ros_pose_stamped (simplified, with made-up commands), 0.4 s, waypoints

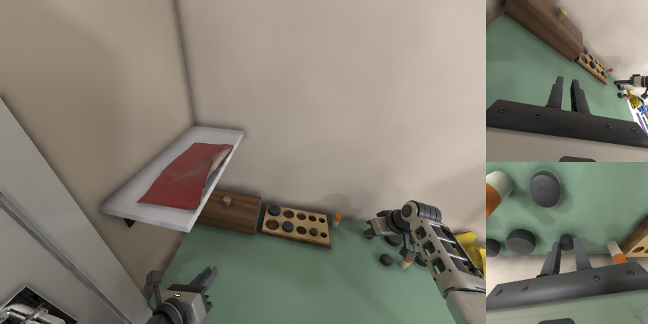R 528 -455 38, 38 2 -92, -6 100 0, 23. L 371 86 92, 81 -45 -37, -24 -84 49, 15. Base. Head 0 34. Camera 129 0 614, 83 0 -56, 0 -100 0
right_pose: {position: {x: 0.5278, y: -0.4547, z: 0.0382}, orientation: {x: -0.028, y: 0.981, z: 0.003, w: 0.194}}
right_gripper: {position: 0.0234}
left_pose: {position: {x: 0.3707, y: 0.0861, z: 0.0920}, orientation: {x: 0.828, y: 0.020, z: 0.483, w: 0.282}}
left_gripper: {position: 0.0149}
base: {forward: 0.0000, left: 0.0000, turn_left: 0.000}
head: {pan: 0.001, tilt: 0.599}

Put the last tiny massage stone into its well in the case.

right_pose: {position: {x: 0.5341, y: -0.4374, z: 0.0872}, orientation: {x: -0.044, y: 0.980, z: 0.009, w: 0.194}}
right_gripper: {position: 0.0185}
left_pose: {position: {x: 0.3706, y: 0.0862, z: 0.0921}, orientation: {x: 0.829, y: 0.020, z: 0.482, w: 0.282}}
head: {pan: 0.003, tilt: 0.598}
